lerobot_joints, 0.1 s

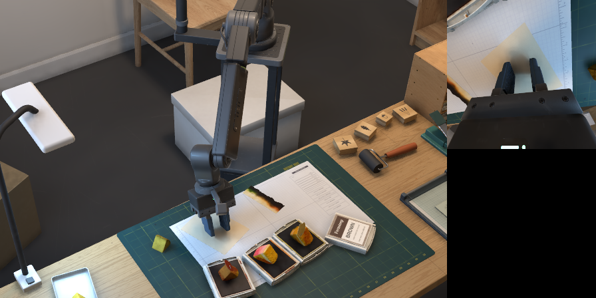R joints -2 68 61 21 36 128, 618 17 783, 29 22 -93, 62 -79 0, 30. Camera 1789 246 2117, -73 -13 -67, -19 98 1
{"j1.pos": -2.2, "j2.pos": 67.9, "j3.pos": 60.6, "j4.pos": 21.3, "j5.pos": 35.8, "j6.pos": 128.4, "grip.pos": 32}

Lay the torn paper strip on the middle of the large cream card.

{"j1.pos": -3.5, "j2.pos": 62.1, "j3.pos": 67.8, "j4.pos": 23.0, "j5.pos": 35.9, "j6.pos": 123.9, "grip.pos": 41}
